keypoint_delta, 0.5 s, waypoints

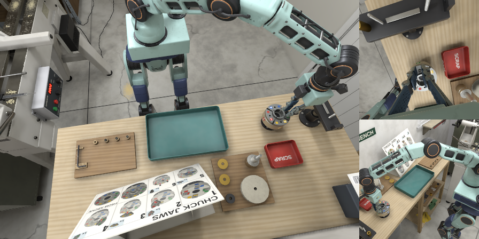R 426 701 351, -1 100 -1, 15 -1 -99, 15. Base. Camera 809, -2 91 41, 100 2 0

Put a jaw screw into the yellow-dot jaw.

R497479499501501503502500494 B500500500
